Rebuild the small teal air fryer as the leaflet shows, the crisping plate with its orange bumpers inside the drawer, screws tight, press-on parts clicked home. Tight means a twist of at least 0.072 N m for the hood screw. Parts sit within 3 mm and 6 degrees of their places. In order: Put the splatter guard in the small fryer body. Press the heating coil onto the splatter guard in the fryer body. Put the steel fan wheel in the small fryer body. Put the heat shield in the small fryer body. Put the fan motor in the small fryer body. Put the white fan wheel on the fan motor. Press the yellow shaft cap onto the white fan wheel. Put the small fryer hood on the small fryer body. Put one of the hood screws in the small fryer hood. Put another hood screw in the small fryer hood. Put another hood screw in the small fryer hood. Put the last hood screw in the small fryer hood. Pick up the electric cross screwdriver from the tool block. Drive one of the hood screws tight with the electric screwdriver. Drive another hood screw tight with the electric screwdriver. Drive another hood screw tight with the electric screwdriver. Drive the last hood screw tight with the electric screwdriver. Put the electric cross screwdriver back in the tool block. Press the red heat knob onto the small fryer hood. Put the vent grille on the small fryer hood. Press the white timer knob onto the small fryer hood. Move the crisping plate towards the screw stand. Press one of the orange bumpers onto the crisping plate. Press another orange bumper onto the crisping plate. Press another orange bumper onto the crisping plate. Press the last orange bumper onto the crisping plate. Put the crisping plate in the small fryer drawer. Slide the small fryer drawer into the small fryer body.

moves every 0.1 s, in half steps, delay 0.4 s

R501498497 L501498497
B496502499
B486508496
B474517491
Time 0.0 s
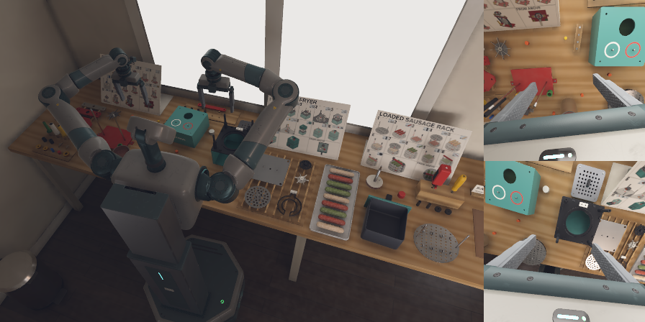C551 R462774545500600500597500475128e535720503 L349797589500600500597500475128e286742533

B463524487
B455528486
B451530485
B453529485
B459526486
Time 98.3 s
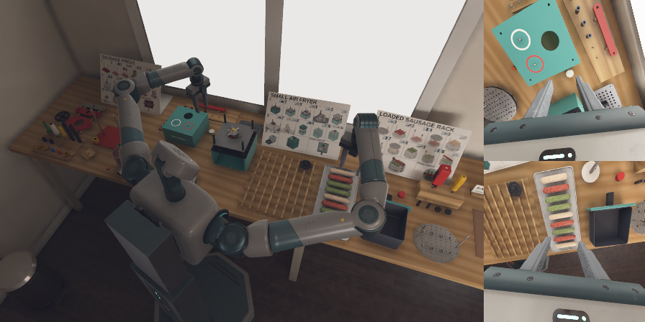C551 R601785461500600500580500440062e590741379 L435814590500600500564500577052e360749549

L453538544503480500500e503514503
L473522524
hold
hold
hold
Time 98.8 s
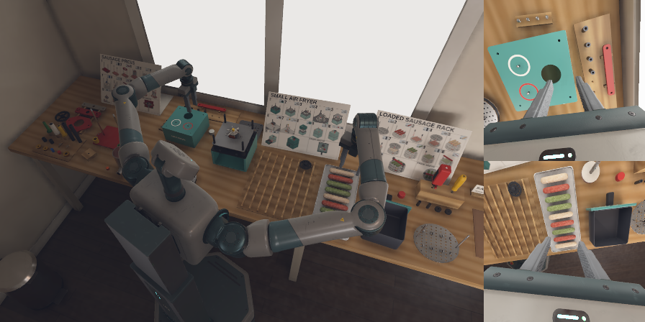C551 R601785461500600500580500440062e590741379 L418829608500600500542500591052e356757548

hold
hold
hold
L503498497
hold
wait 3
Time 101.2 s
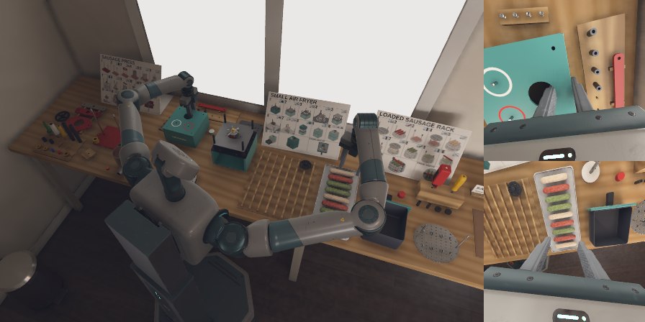C551 R601785461500600500580500440062e590741379 L416847610500600500539500592031e357764549

L500442497e503476500
L500402497e506456500
L503374494497498500500
L511360489
L523358483
L538366473
L551372463e534448503
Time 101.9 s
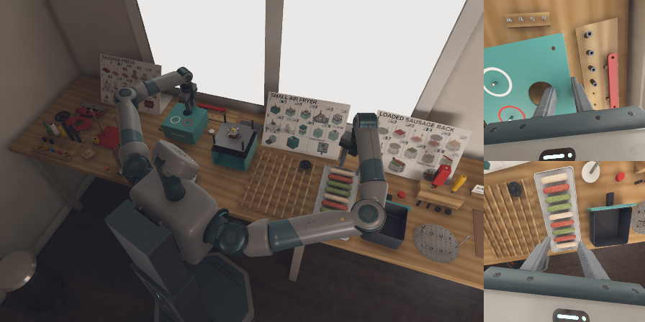C551 R601785461500600500580500440062e590741379 L416838610500600501539499592031e356761549

L562382455499498501500e540448503
L573390449e550446504
L583400442499498501500e555452504
L590410437e564452504
L596420432499498501500e569456504
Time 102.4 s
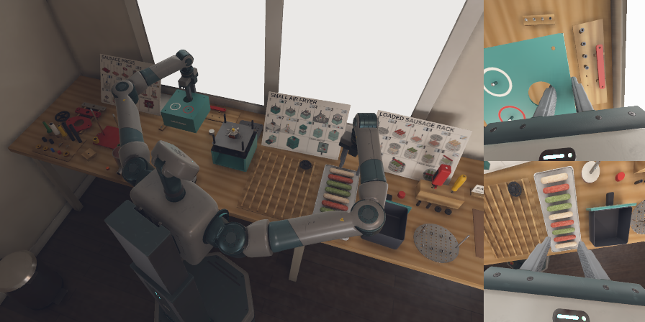C551 R601785461500600500580500440062e589741379 L423811606500600500538499592031e358751548

L600428430e574458503
L604438426497498500500e579460503
L607444426497498500500e582462500
L609456425497498500500e588468500
L610464423499498501500e591472497
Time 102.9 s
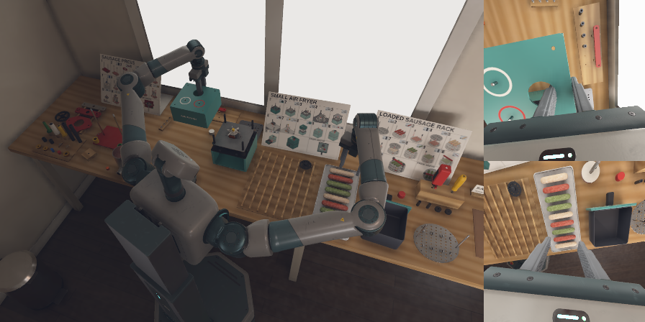C551 R601785461500600500580500440062e590741379 L441792594500600501536499593031e368740548

L613476423499498501500e593476494
L613486423
L609506425499498499500
L597526430499498499500
L569540450
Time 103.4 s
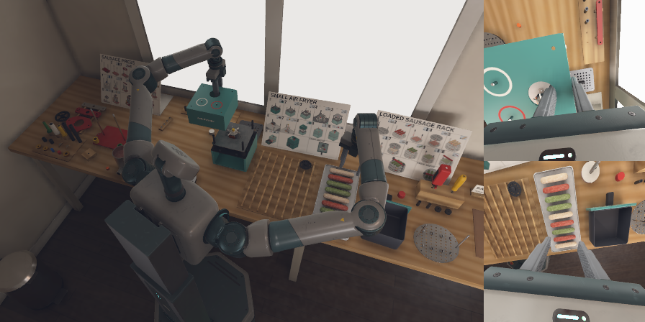C551 R601785461500600500580500440062e590741379 L463783579499600501534500594031e383732548

L538544470
L514532486497500500500
hold
hold
hold
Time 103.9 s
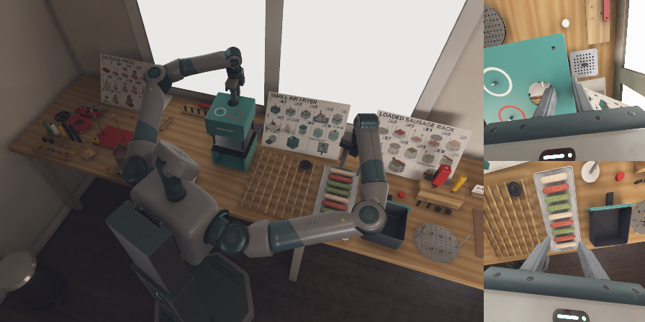C551 R601785460500600500580500440062e590741379 L484787565499600501533499595031e400731548

L499496499497500500500
L497496500
hold
L496504499497502500500
L497516500497504500500
L497538503499506501500e507518504
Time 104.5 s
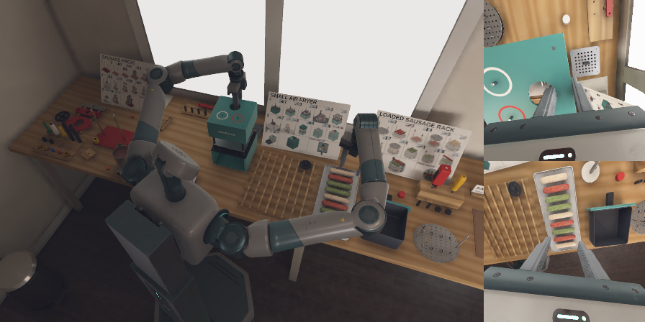C551 R601785460500600500580500440062e590741379 L485790564500600501533499594031e402733548

L497562503e504526507
L497580500
L497590497
L497582497
L497566497
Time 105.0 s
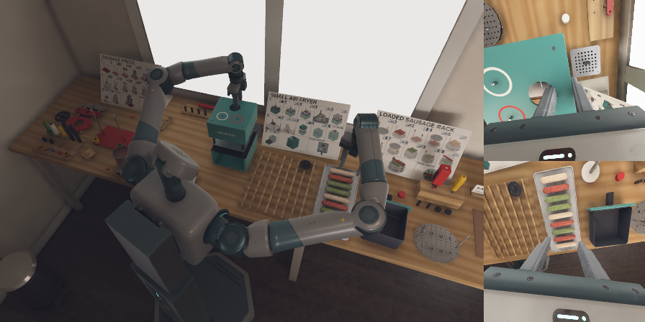C551 R601785460500600500580500440062e590741379 L485793565500600500534500594031e401735549

L497546497
L496530496
L497518497497500500500
hold
hold
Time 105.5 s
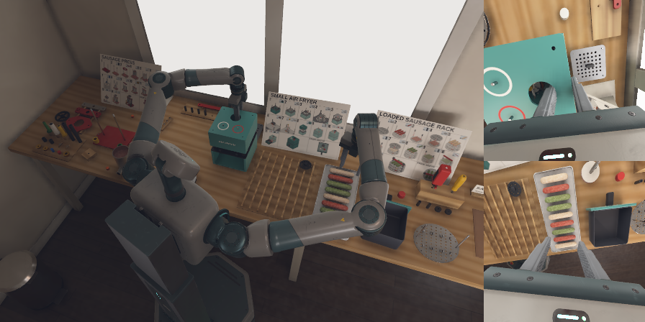C551 R601785461500600500580500440062e590741379 L485811565499600501535499594031e401742551

hold
hold
hold
hold
L494496497
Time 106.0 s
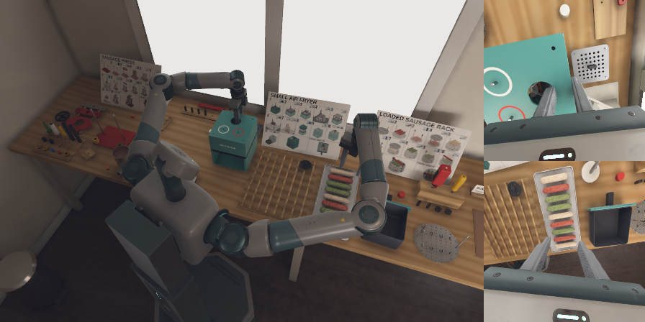C551 R601785461500600500580500440062e590741379 L485816565500600500535500594031e401745552

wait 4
L497504497
L497510497
L497512497
hold
hold
hold
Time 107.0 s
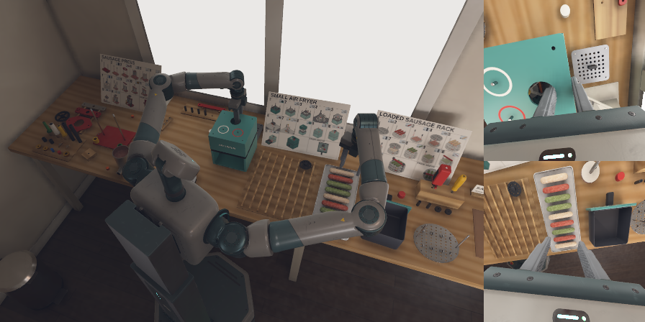C551 R601785460500600500580500440062e590741379 L485816565500600500535500594031e400745552

L499496499
hold
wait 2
L496498499500500500514
hold
hold
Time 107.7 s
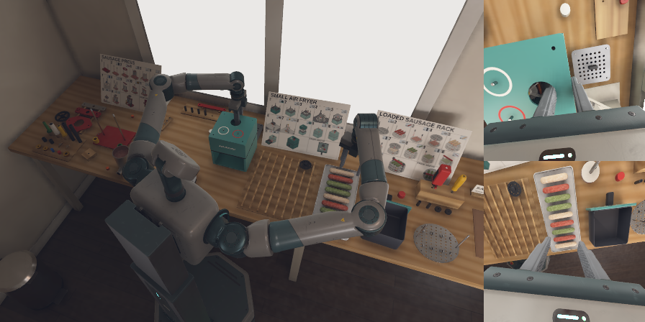C551 R601785460500600500580500440062e590741379 L485817565500600500535500594031e401746552

L499482499
L499456499
L499424499
L494400500
L475406506500506500500
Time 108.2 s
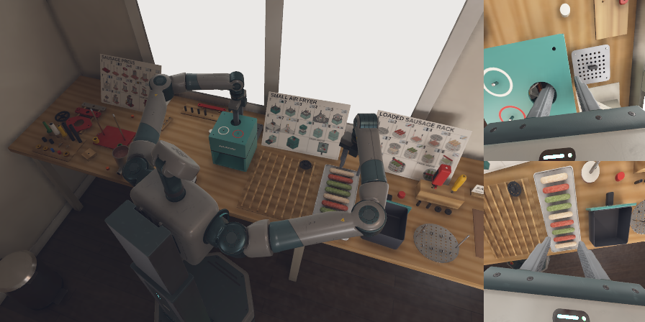C551 R601785460500600500580500440062e590741379 L485817565500600500535500593045e400746552

L448424513500514500476
L415458523500524500500e432486500
L388484530500532500500e409504503
L374506536500536500500e394516502
L369518536499538501500e391526499
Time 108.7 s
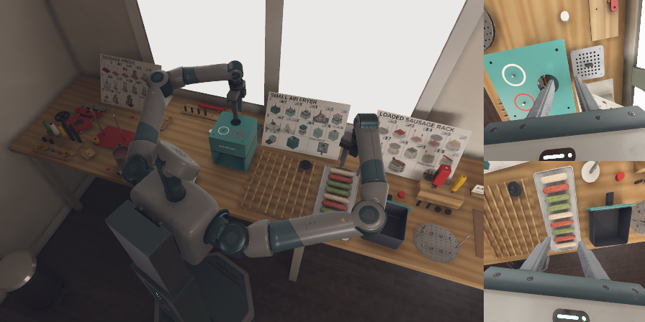C551 R601785460500600500580500440062e590741379 L483802566500600500537500593045e400740550

L369526536499536501500e393530495
L370532534499536501500e394534490
L371536536499536501500
L371538536500536500500
L374540536501536501500
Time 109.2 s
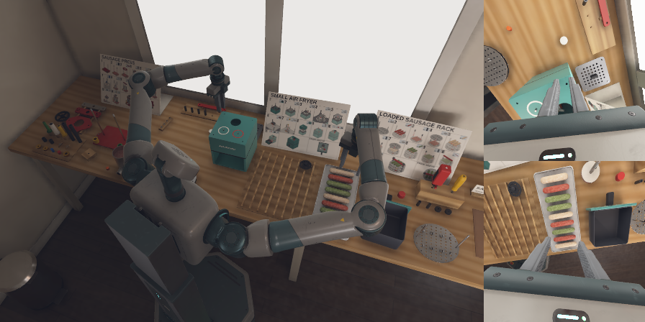C551 R601785461500600500580500440062e590741379 L460800573500600500558500582021e380740551

L376542534501536501500
L376546534500536503500
L376548534499536501500e418532469
L377550533499536501500e421532466
L377550533500534500500e425530465
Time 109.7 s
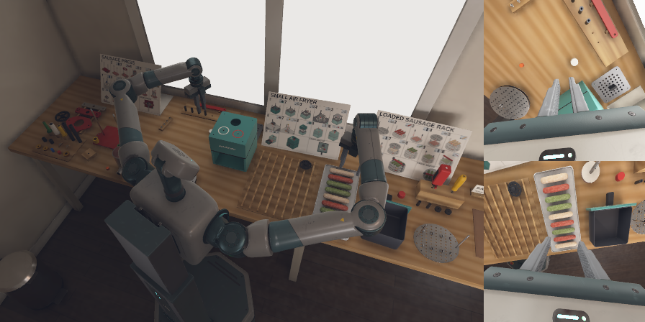C551 R601785461500600500580500440062e590741379 L434808580500600500577500564021e357748547

L380552533500534500500e431532465
L380556533501534501500e442528468
L381560531501534501500e445530468
L383562533501534501500e452524469
L384564531500534500500e456522470
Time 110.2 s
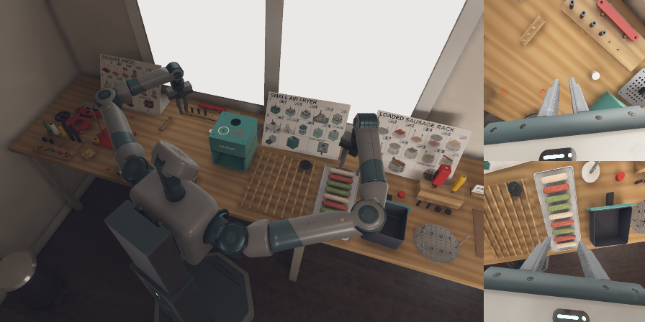C551 R601785461500600500580500440062e590741379 L408819588500600500591500542021e339755541

L388570530501532501500
L397578527501530501500
L408584524501526501500
L434580519501520501500
L460568509
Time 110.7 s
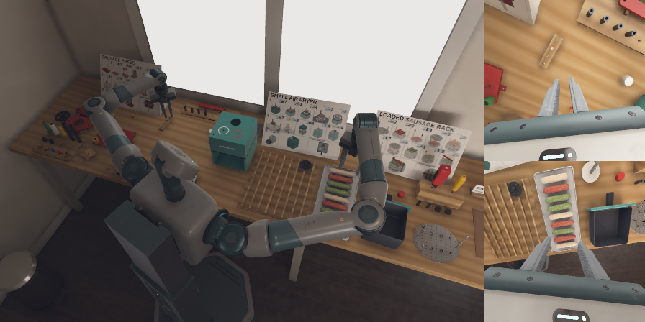C551 R601785461500600500580500440062e590741379 L384832595500600499598500518021e327761533

L483546503
hold
L500506497
hold
hold
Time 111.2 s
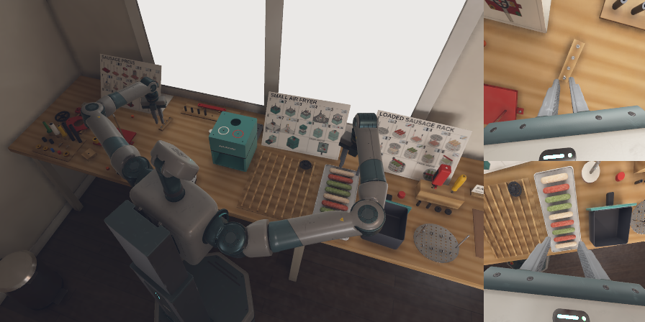C551 R601785461500600500580500440062e590741379 L369848600500600499600500503021e322766530

hold
hold
hold
L501496499
L503496497
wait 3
L499512493
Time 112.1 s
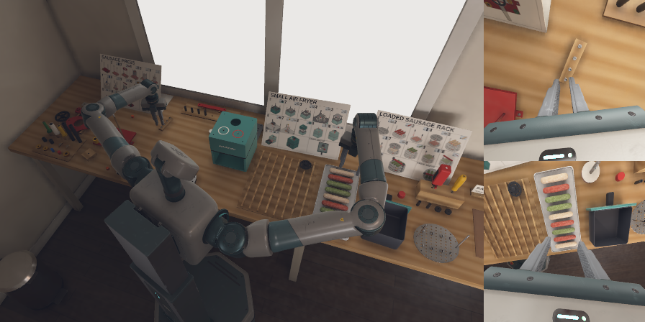C551 R601785461500600500580500440062e590741379 L368851600499600500600501503021e322766530

L496526487
L494534486
L496532490
L499520493500500497500
L500510497
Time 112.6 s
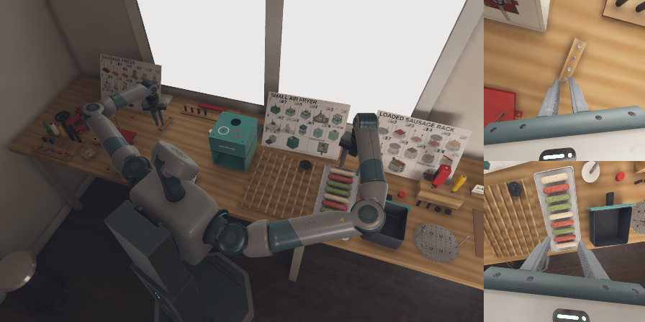C551 R601785461500600500580500440062e590741379 L369851600499600500600501503021e322766530

hold
L500498497500500500479
hold
hold
hold
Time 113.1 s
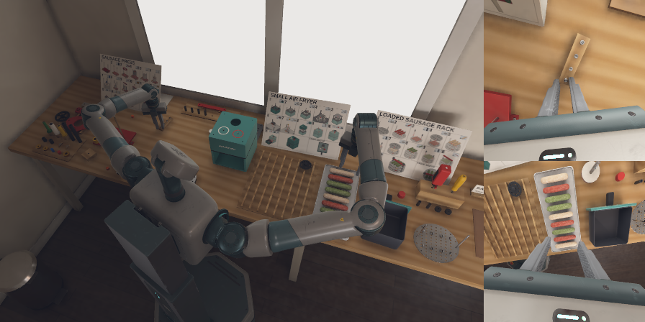C551 R601785461500600500580500440062e590741379 L368857598500600500600500503021e321768529

hold
hold
hold
L501470499
L501440499
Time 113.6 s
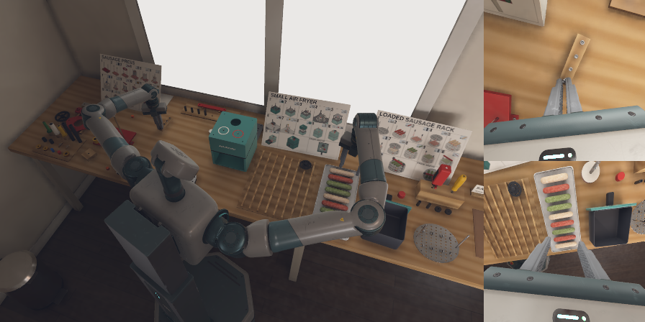C551 R601785461500600500580500440062e590741379 L368857598500600500600500503008e322768529

L508406497
L518386493500502500500
L547384484
L572392479e526474520
L596406471499502501500e538472530
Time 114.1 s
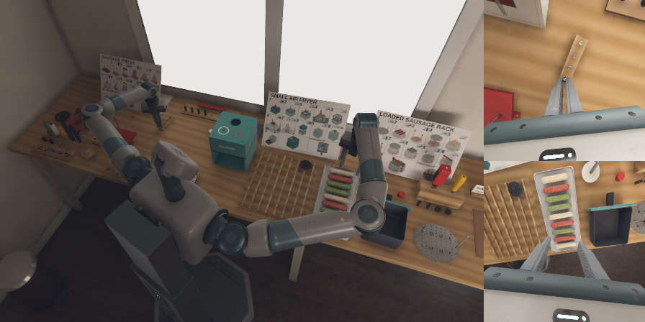C551 R601785461500600500580500440062e590741379 L368853598500600500600500503008e321767529

L610414469499504501500e547470535
L616424466e558468541
L620428464500504500500
L623432464
L623436464499504499500
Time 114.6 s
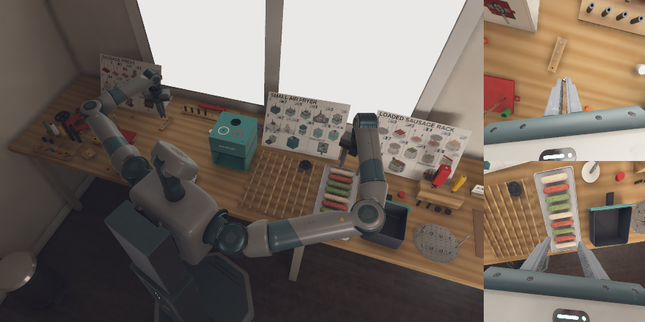C551 R601785461500600500580500440062e590741379 L379831595500600500600500502008e323763530

L624440463499504499500
L626442464e586462541
L627444463500504500500
L627446463500504500500
L629448461
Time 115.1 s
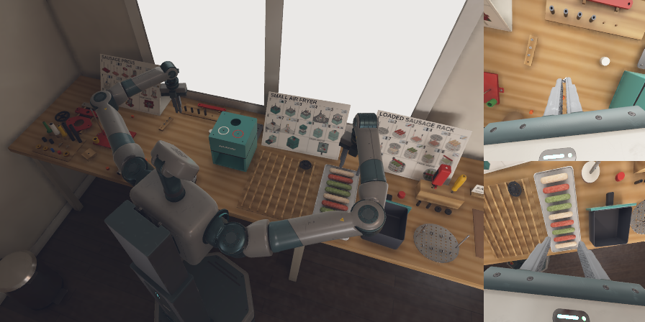C551 R601785461500600500580500440062e590741379 L406816588500600500600500499008e335757538

L630452463499504499500
L631456461e612464527
L630460463500504500500e615462521
L630466463501504499500e616468517
L626476464501504499500e615476512
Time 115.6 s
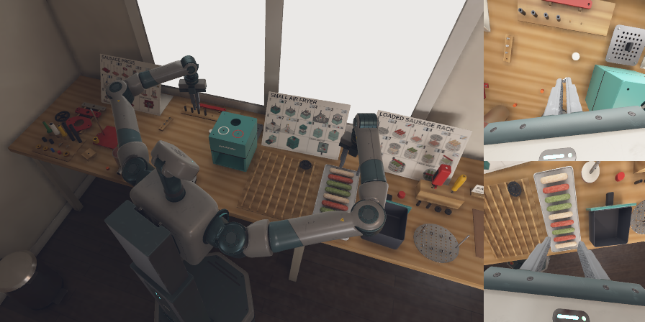C551 R601785461500600500580500440062e590741379 L433805581499600500600501497008e353749546

L600492470e593488508
L569508479
L535512487
hold
hold
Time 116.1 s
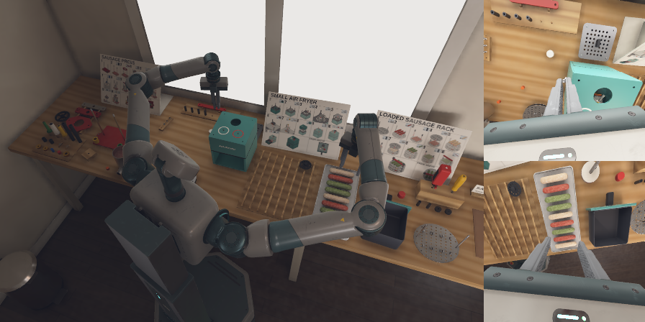C551 R601785460500600500580500440062e590741379 L460798573499600500600501494008e376742550

hold
hold
hold
hold
L497500500
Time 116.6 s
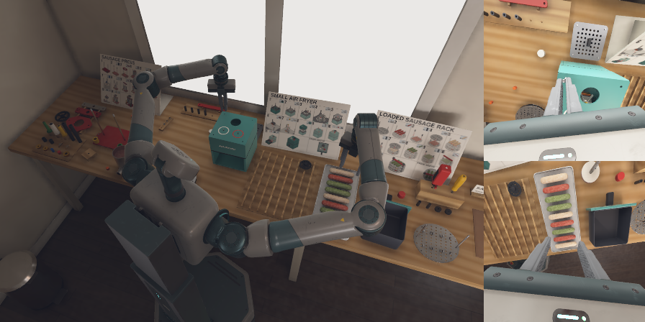C551 R601785461500600500580500440062e590741379 L467799571500600500600500494008e384741551

L494500500500502500500
hold
hold
L499498499
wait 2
L499500499500500506500
L497500500500500514500
L497500500503500525500
L497498500504500533500
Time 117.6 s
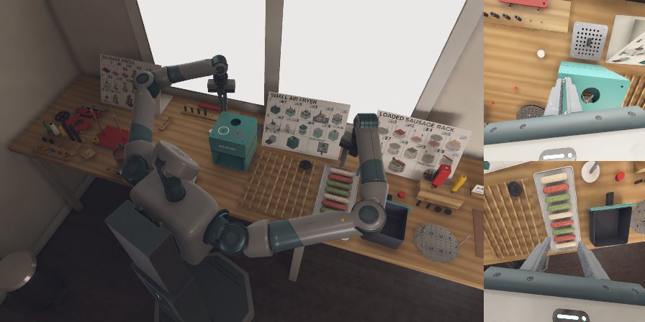C551 R601785460500600500580500440062e590741379 L467800572500600500600500493008e384742551

L499498501504500535500
L497498500504500535500e585476488
L497498500504500530500e573472486
L497498500503500523500
hold
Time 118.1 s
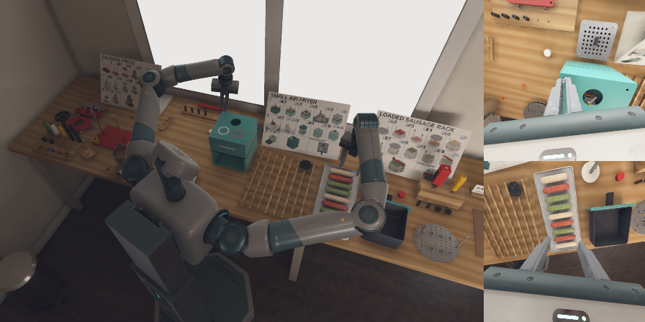C551 R601785461500600500580500440062e590741379 L466800572486599501599514493008e391740551

hold
hold
hold
hold
L496502487e506484494
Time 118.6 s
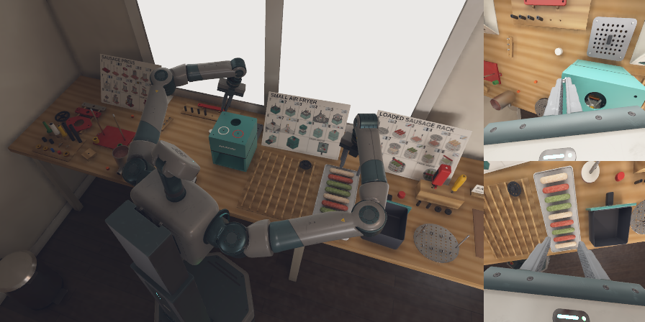C551 R601785460500600500580500440062e590741379 L466800572469595502595531494008e404736549

L496508479e503476492
L496514479e503482494
L496520484e506498500
L497522492
L497520497
hold
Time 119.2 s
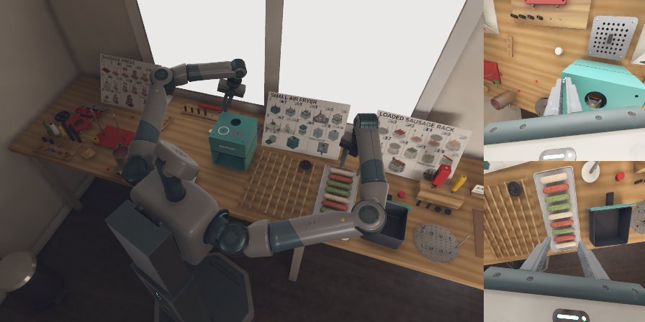C551 R601785461500600500580500440062e590741379 L466801571468595503595532493008e404733548

L496506499
hold
hold
hold
hold
